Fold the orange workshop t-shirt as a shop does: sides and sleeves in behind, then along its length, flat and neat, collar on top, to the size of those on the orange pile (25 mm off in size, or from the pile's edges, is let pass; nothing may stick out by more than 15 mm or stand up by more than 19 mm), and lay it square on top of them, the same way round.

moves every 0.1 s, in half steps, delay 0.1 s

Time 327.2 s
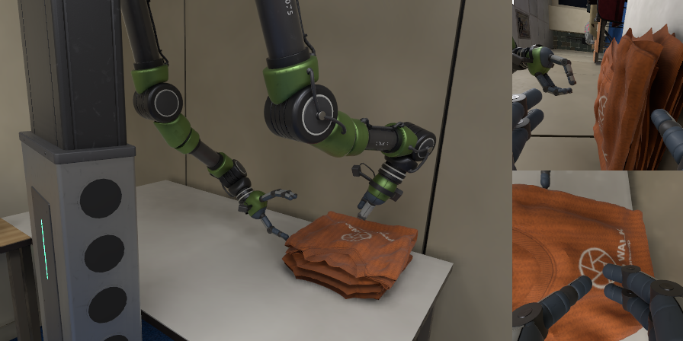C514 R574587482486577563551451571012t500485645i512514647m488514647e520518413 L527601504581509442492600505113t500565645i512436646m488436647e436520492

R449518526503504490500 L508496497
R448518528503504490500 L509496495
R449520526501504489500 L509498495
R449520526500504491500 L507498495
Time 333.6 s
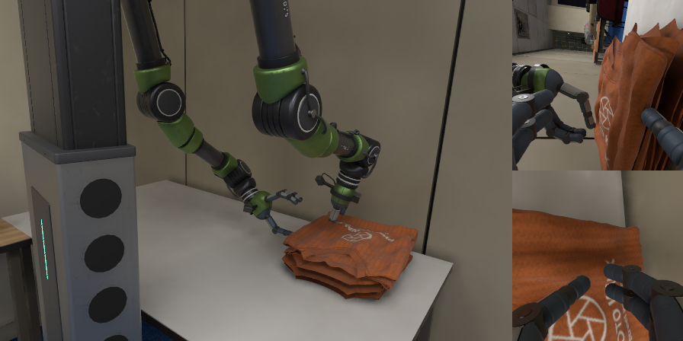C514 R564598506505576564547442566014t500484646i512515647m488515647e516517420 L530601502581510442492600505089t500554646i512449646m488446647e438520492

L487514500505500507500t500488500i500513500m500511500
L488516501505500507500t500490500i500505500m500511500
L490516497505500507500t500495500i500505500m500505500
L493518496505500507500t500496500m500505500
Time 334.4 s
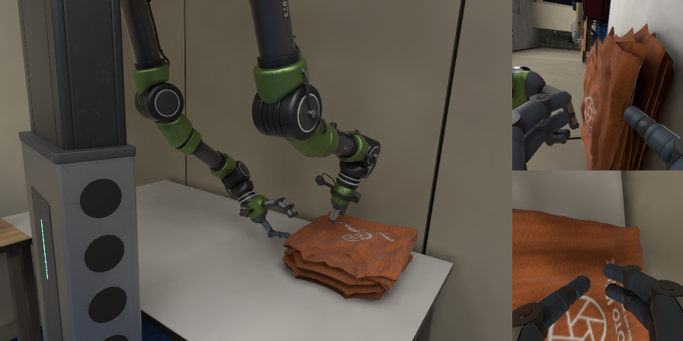C514 R564598506505576564547442566014t500484646i512515647m488515647e516517420 L528606502580519443484598511053t500535645i512465646m488464646e437520492

L504516491505500507500i500498501
L505514489507500508500
L505514489507500508500
L506514487505500507500
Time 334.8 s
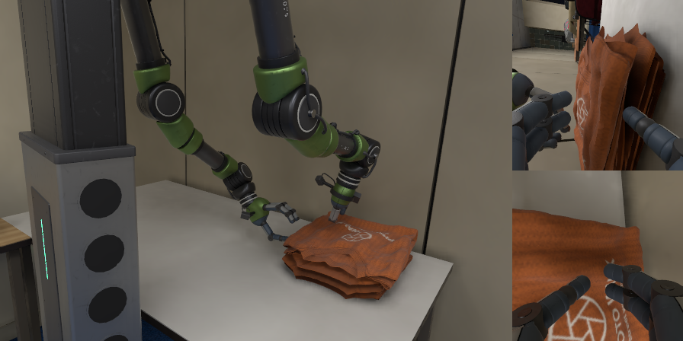C514 R564598506505576564547442566014t500484646i512515647m488515647e516517420 L528609501579524443480597514053t500535645i512465647m488465647e438520492

L508512488504500506500
L508510488504500506500
L507508490
L504506493503500504500
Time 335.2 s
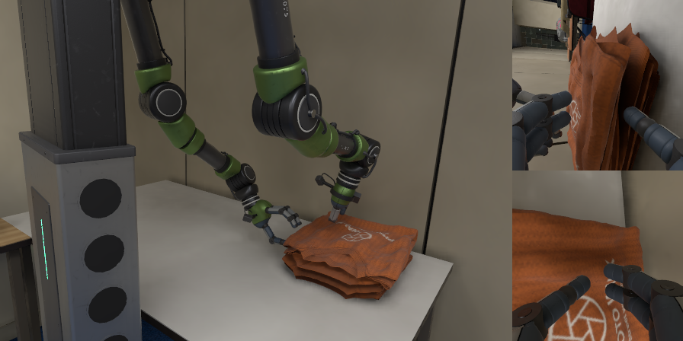C514 R564598506505576564547441566014t500484646i512515647m488515647e516517420 L530612499578529444476596517054t500536645i512465647m488465647e439519491

hold
hold
hold
L500498496
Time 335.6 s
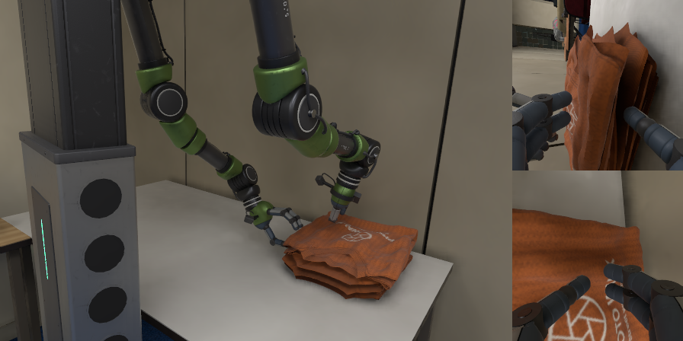C514 R564598506505576564547441566014t500484646i512515647m488515647e516517420 L531613499577531444475595518054t500536645i512465647m488465647e440519491

L503498495
L508498493
L512498488502500501500
L516498486
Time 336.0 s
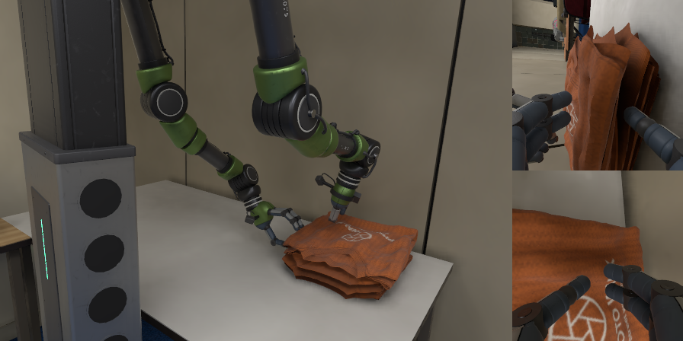C514 R564598506505576564547442566014t500484646i512515647m488515647e516517420 L531613498577531444475595518054t500536645i512465647m488465647e440519491

L520498483501500503500
L520498481501500503500
L520498481
L520498481502500501500
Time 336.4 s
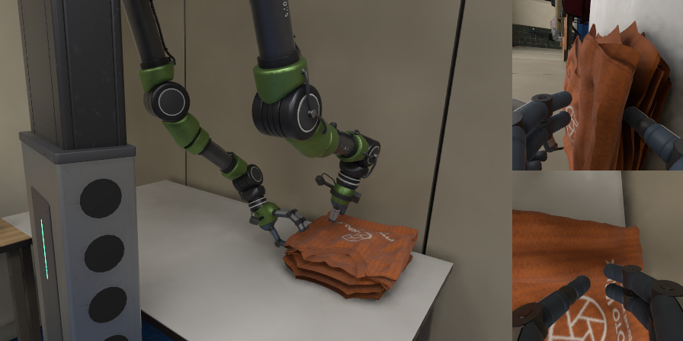C514 R564598506505576564547442566014t500484646i512515647m488515647e516517420 L535613495577533445473595519054t500536645i512465647m488465647e442519491

L522496482502500501500
L520498483
L517498484501500503500
L512498488
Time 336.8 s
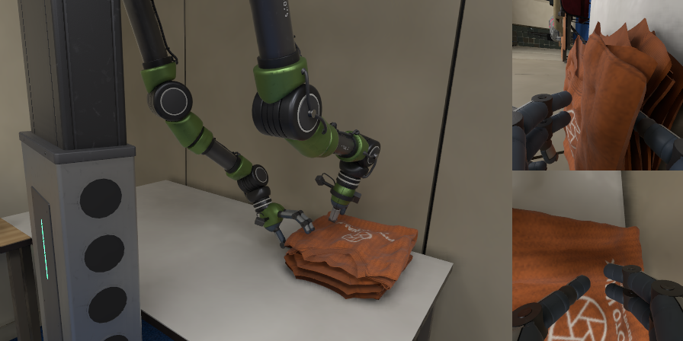C514 R564598506505576564547441566014t500484646i512515647m488515647e516517420 L538613493577533445473594519054t500536645i512465647m488465647e444519491

L509498491
L505498494t500501501
L502498496
hold
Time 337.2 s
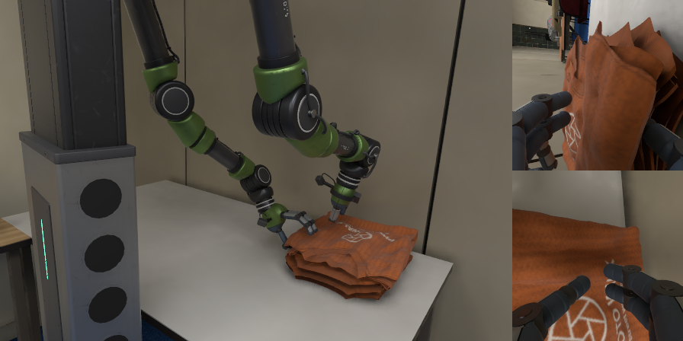C514 R564598506505576564547441566014t500484646i512515647m488515647e516517420 L540613491576534445472594520054t500536646i512465647m488465647e445518490

hold
L497498501
L495500502t500500499
L492500503
L488500505
L485500508
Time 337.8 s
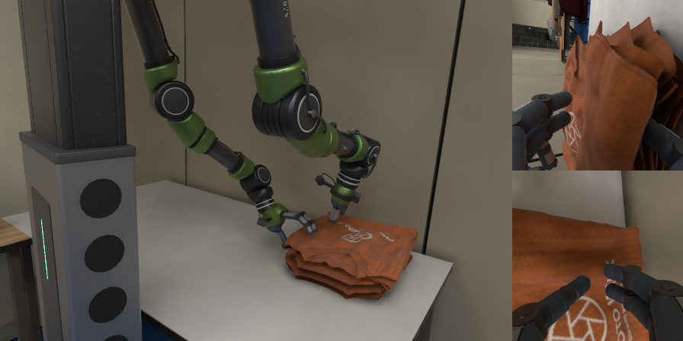C514 R564598506505576564547442566014t500484646i512515647m488515647e516517420 L540613492576534445472594520054t500536646i512465647m488465647e445518491

L484502510
L482502509
L481502511
L480500513
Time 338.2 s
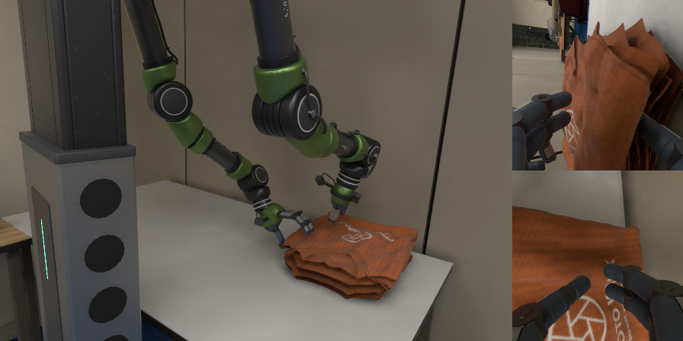C514 R564598506505576564547441566014t500484646i512515647m488515647e516517420 L537613493576534445472594520055t500537645i512465647m488465647e444519491

L480500513501500498500
L480500513499500497500
L480500513
L481498511
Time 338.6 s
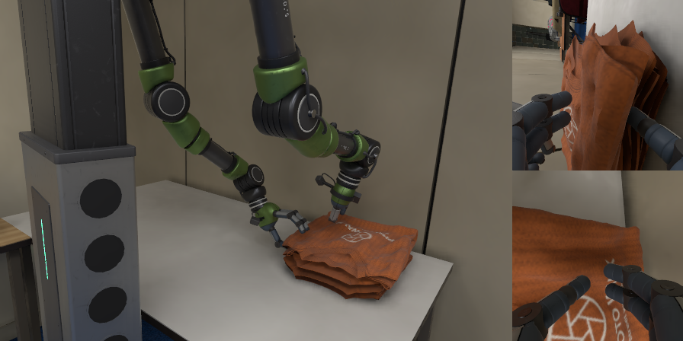C514 R564598506505576564547441566014t500484646i512515647m488515647e516517420 L534613496576534445472594519055t500537645i512465647m488465647e442519491

L481498511499500497500
L483498512
L483498512499500497500
L483496512
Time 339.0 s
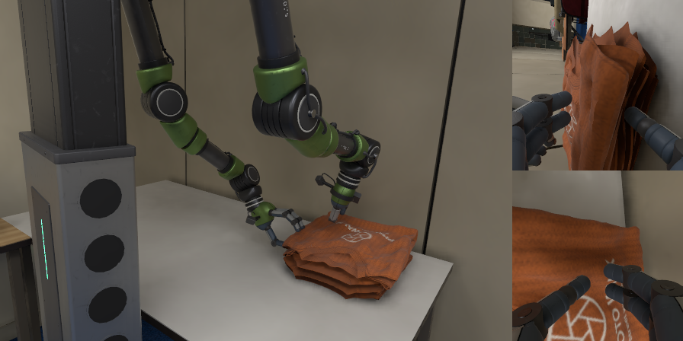C514 R564598506505576564547442566014t500484646i512515647m488515647e516517420 L531613498577532445474595519055t500537645i512465647m488465647e440519491

L484496510498500499500
L488496507
L491496505498500499500
hold
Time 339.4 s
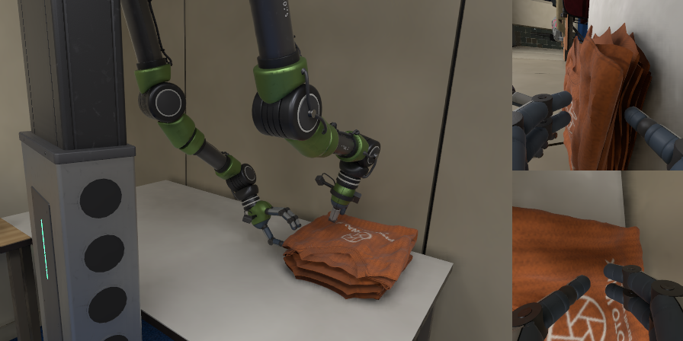C514 R564598506505576564547441566014t500484646i512515647m488515647e516517420 L529613500577531445474595518055t500537645i512465647m488465647e439520491

hold
hold
R502498496 Lt500504500i500495500m500496500
R506498492 Lt500512500i500487500m500487500
R512498484 Lt500520500i500479500m500480500
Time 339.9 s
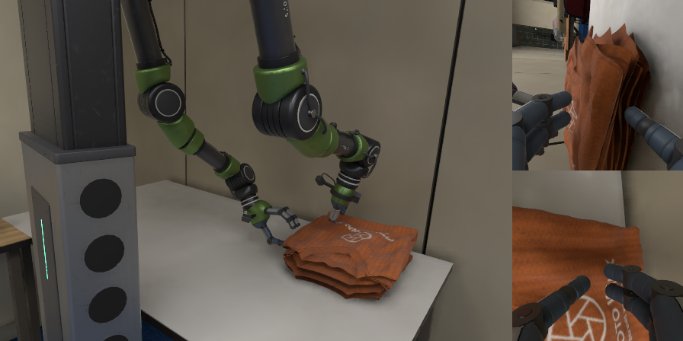C514 R564598506505576564547442566014t500484646i512515647m488515647e516517420 L529613500577531444474595518056t500537645i512465647m488464647e438520491

R519498476499498502500
R526500470 L498496499
R530500466 L499494497
R534500463501500503500 L499494497
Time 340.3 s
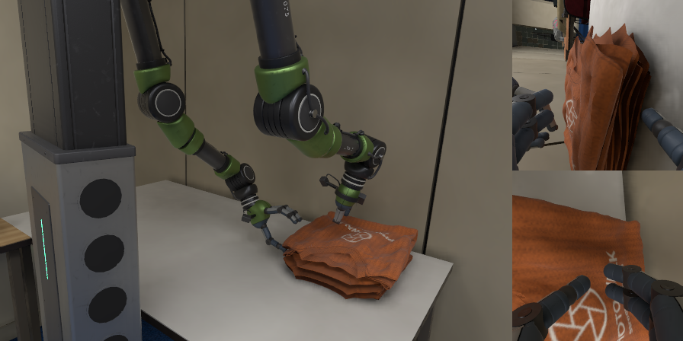C514 R567598503503576564547442566014t500484646i512515647m488515647e517517419 L529613500577531444474595518093t500556645i512445647m488446647e438520491

R532498462 L501494498
R534498463 L501494498
R532500462499498502500 L501492498m500499500
R532502462 L502492496
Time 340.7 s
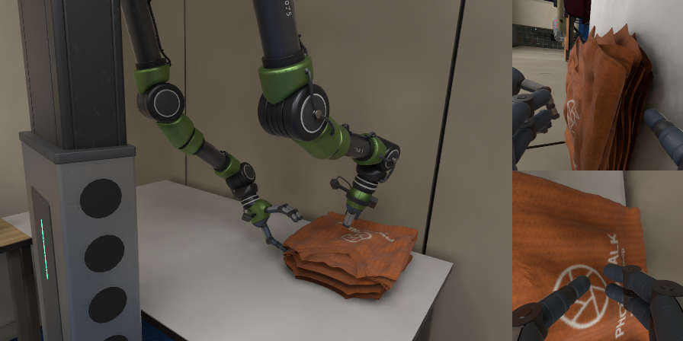C514 R572598497502576565548442566014t500484646i512515647m488515647e519517418 L529612500577531444474595518095t500557645i512444647m488445647e438520490

R532504462499498502500 L503490495
R527512469 L505488494
R521522475 L509486491
R513534482 L509486491
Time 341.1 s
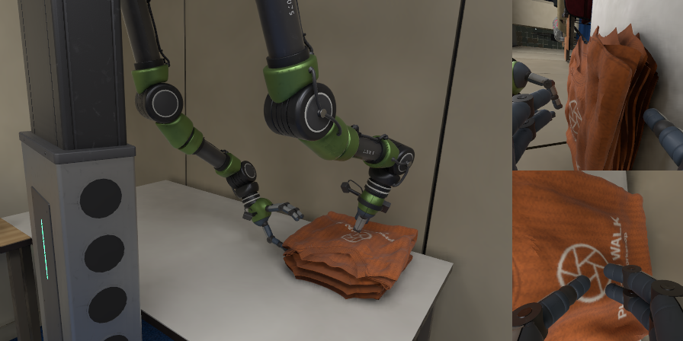C514 R578599491501576564548443567014t500484646i512515647m488515647e521516417 L530610499577531444474595518096t500557645i512444647m488444647e437520490

R505542489 L509488491
R501542494 L508492493
R500536496 L508492493
R497526496 L507494495
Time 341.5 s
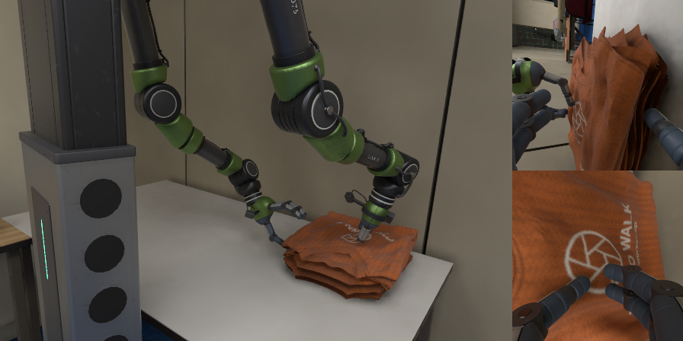C514 R580605489501576565548443567014t500484646i512515647m488515647e525515419 L531609498577531444474595518096t500557645i512444647m488444647e436520489

L507496495
R498506499 L509496491
R498504499 L512496488
R498504499 L512492488
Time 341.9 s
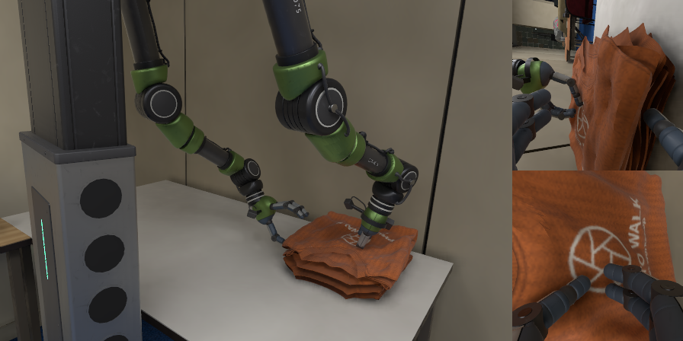C514 R580609489501576564548443567014t500484646i512515647m488515647e526514420 L533608497577531444474595518096t500557645i512444647m488444647e437520489

L512486490
R498502499 L508482493
L503478495
L502476496
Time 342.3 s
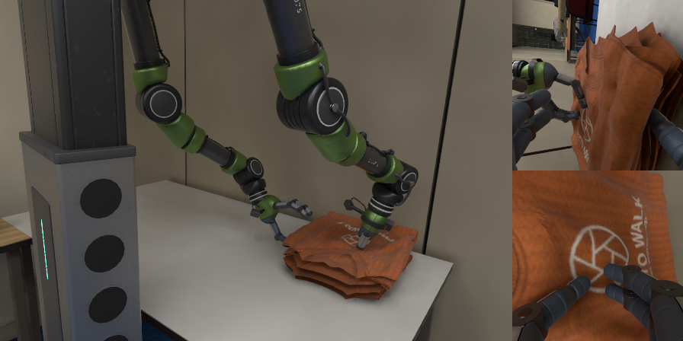C514 R580610489501577564548443567013t500484646i512515647m488515647e527514420 L535606495577531444474595518096t500557645i512444647m488444647e437520488

L502476496
L504478496
L505478494
L508478493
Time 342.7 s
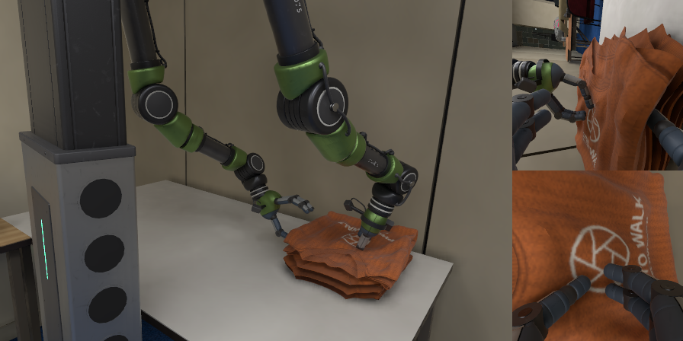C514 R580610489501577564548443567013t500484646i512515647m488515647e527514420 L536603495577531444474595518096t500557645i512444647m488444647e435521487

L509480491
L508484493
L505490494
L502494496
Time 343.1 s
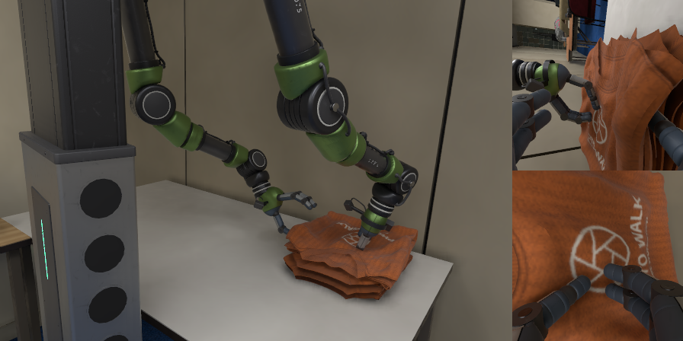C514 R580610489501577564548443567013t500484646i512515647m488515647e527514420 L537600494577531444474595518096t500557645i512444647m488444647e434521486

hold
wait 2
L499498497
L502498496
L505498494
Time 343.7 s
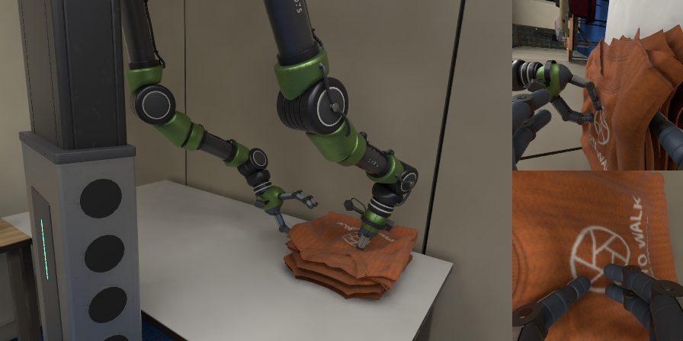C514 R580610489501577564548443567013t500484646i512515647m488515647e527514420 L538599493577531444474595518096t500557645i512444647m488444647e434521486

L508498493
L510500489
L512500488
L512500488
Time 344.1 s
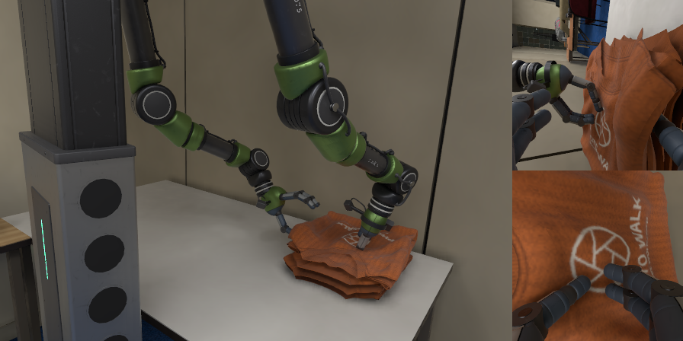C514 R580610489501577564548443567013t500484646i512515647m488515647e527514420 L539599492577531444474595518096t500557645i512444647m488444647e435521486

L512498488
L512500488
L513500487
L512502488
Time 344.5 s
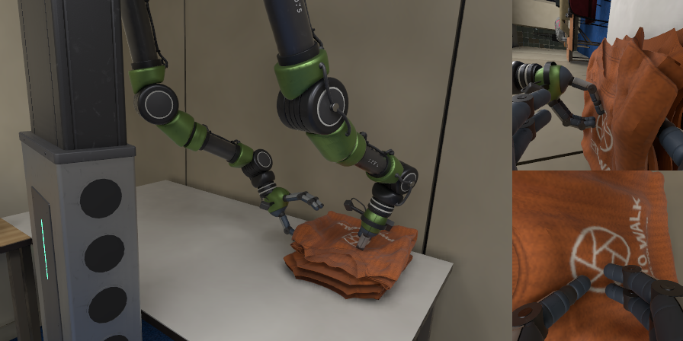C514 R580610489501577564548443567013t500484646i512515647m488515647e527514420 L542599491577531444474595518096t500557645i512444647m488444647e436520486

L512506488
L509510491
L508512493
L503514495
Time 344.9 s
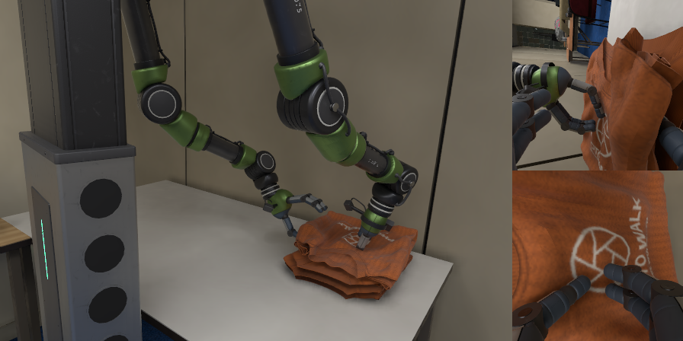C514 R580610489501577564548443567013t500484646i512515647m488515647e527514420 L544600489577531444474595518096t500557645i512444647m488444647e438520487

L501516498
L498518499
L497516501
L495514502
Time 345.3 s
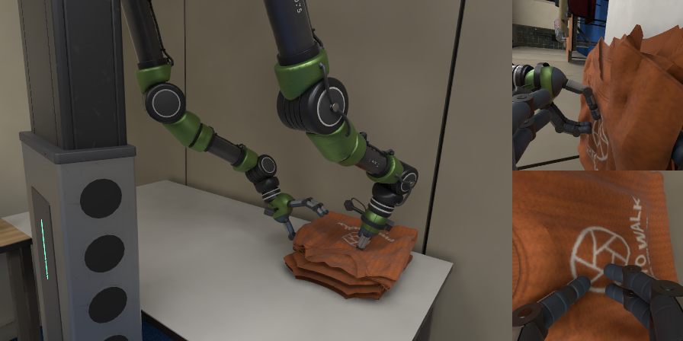C514 R580610489501577564548443567013t500484646i512515647m488515647e527514420 L545603488577531444474595518096t500557645i512444647m488444647e441520488

L489512504
L488506507
L484504510
L481502511
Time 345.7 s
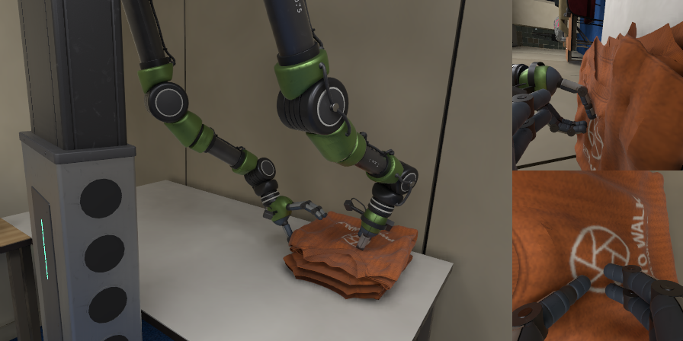C514 R580610489501577564548443567013t500484646i512515647m488515647e527514420 L544605489577531444475595518096t500557645i512444647m488444647e442519488

L481500511
L482500509
L482500509
L484500510
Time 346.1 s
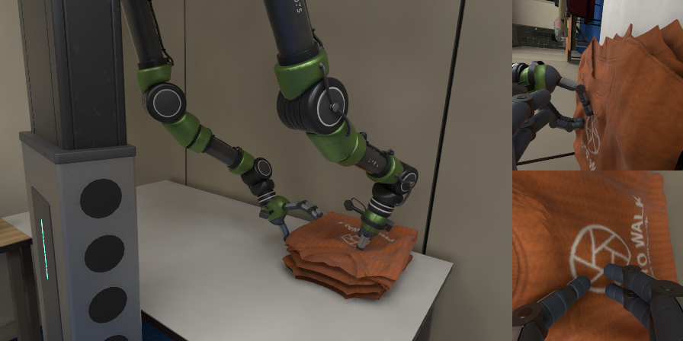C514 R580610489501577564548443567013t500484646i512515647m488515647e527514420 L541606491577531444474595518095t500556645i512444647m488444647e440520488

L487498509
L489498508t500502501
L491498505
hold
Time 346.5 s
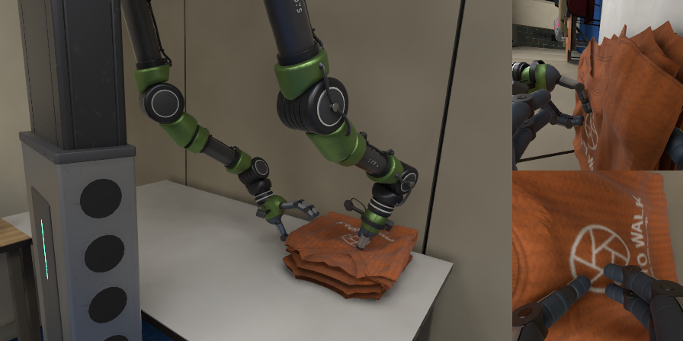C514 R580610489501577564548443567013t500484646i512515647m488515647e527514420 L539606492577531444475595518096t500557645i512444647m488444647e439520488

hold
hold
L497500501t500500499
L496500500
L494500504
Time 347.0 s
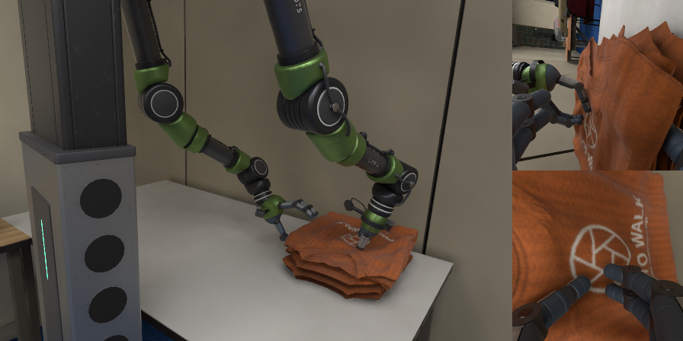C514 R580610489501577564548443567013t500484646i512515647m488515647e527514420 L538606493577531444474595518096t500557646i512444647m488444647e438520488

L491502505
L488502505
L488502505
L488500505
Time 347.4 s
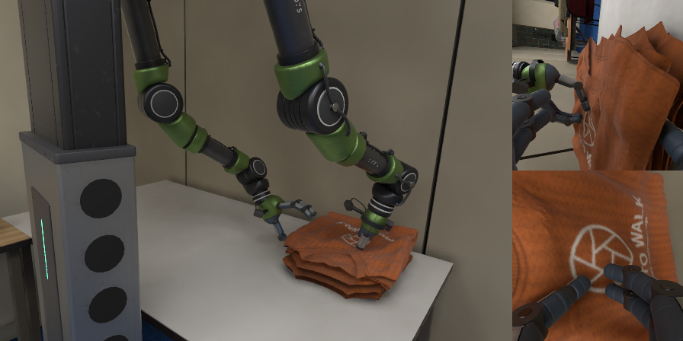C514 R580610489501577564548443567013t500484646i512515647m488515647e527514420 L537606494577531444475595518096t500557645i512444647m488444647e438520488

L488500505t500499500
L491500505
L492500503
hold
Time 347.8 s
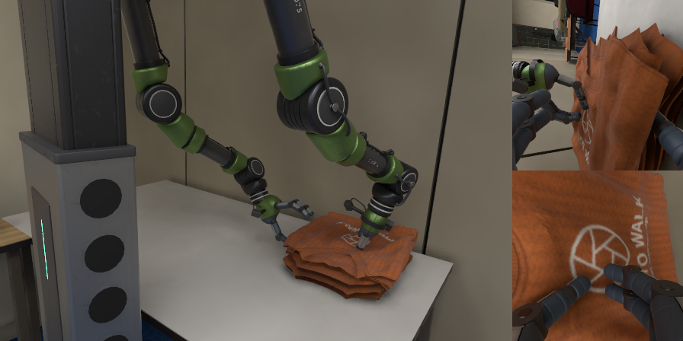C514 R580610489501577564548443567013t500484646i512515647m488515647e527514420 L536606495577531444474595518096t500557645i512444647m488444647e437520488

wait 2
L497500501
L496500503
L493504505
L488506505
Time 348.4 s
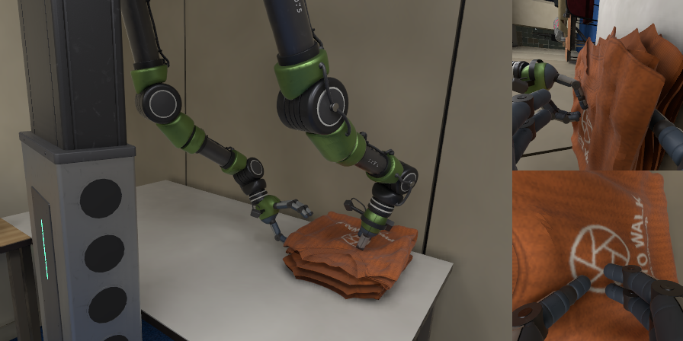C514 R580610489501577564548443567013t500484646i512515647m488515647e527514420 L535607495577531444474595518096t500557645i512444647m488444647e437520488

L483508507
L479506510
L477502511
L477498511
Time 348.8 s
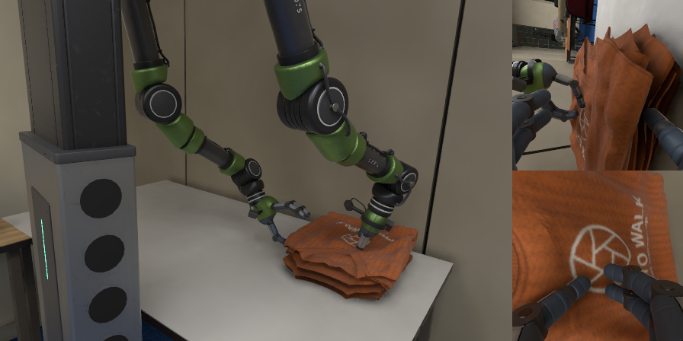C514 R580610489501577564548443567013t500484646i512515647m488515647e527514420 L533608496577531444475595518096t500557645i512444647m488444647e437520488

L475496510
L476494508
L479488503
L483484498
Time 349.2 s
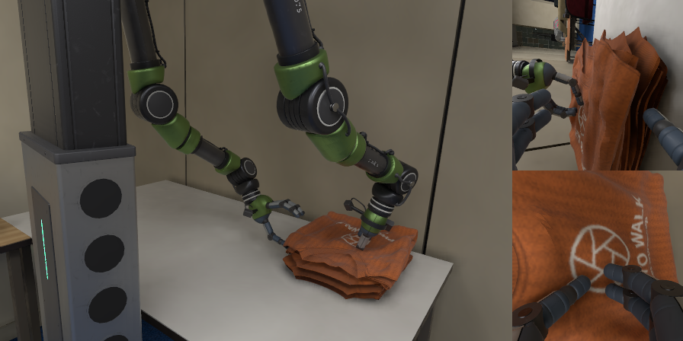C514 R580610489501577564548443567013t500484646i512515647m488515647e527514420 L529608498577531444474595518096t500557645i512444647m488444647e434521487

L488478496
L489478495
L492476494
L493476492
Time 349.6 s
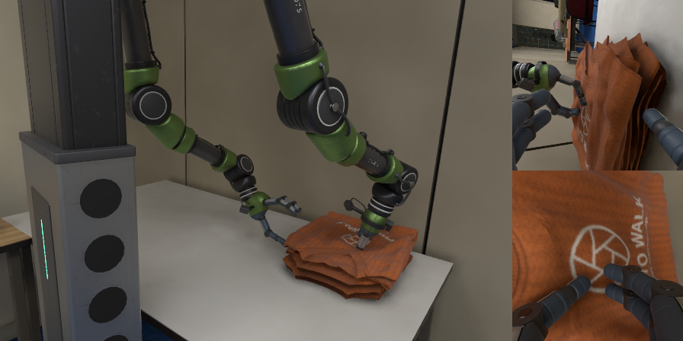C514 R580610489501577564548443567013t500484646i512515647m488515647e527514420 L527605498577531444474595518096t500557645i512444647m488444647e430521485

L499480488
L508484484
L512490481
L514494480
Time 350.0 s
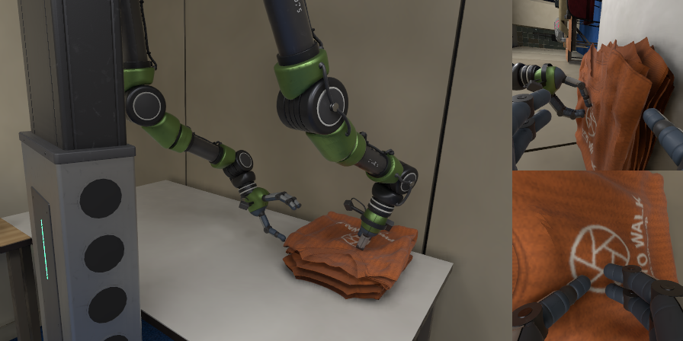C514 R580610489501577564548443567013t500484646i512515647m488515647e527514420 L527601497577531445474595518096t500557645i512444647m488444647e428522483

L515498483
L515498487
L512500490
L508498493
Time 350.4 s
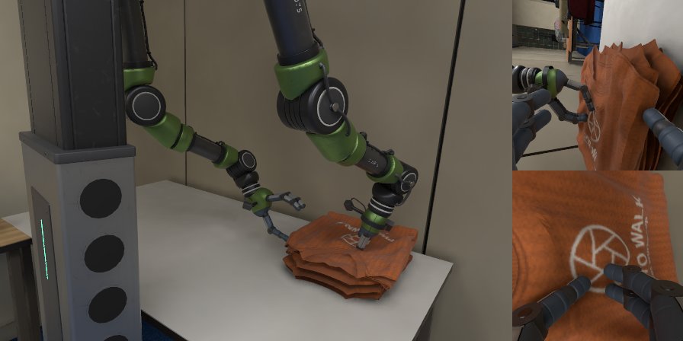C514 R580610489501577564548443567013t500484646i512515647m488515647e527514420 L530601494577531444474595518096t500557645i512444647m488444647e428522483

hold
hold
hold
hold
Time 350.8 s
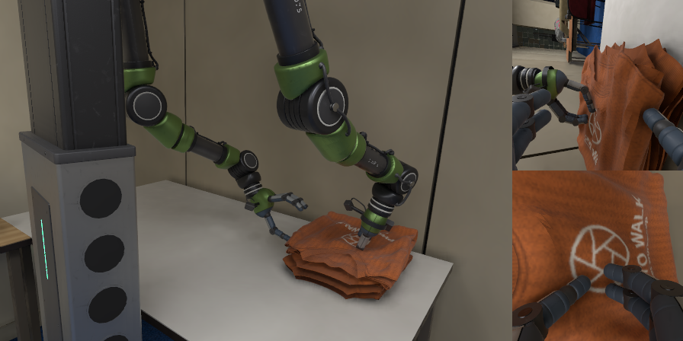C514 R580610489501577564548443567013t500484646i512515647m488515647e527514420 L531601493577531444474595518096t500557645i512444647m488444647e429521483

hold
R499492497502500501500t500493500i500508500m500508500
R499484497t500484500i500516500m500516500
R501470494501498503500t500478500i500522500m500522500
R502456492503496504500t500478499
R509442487504494506500t500483498
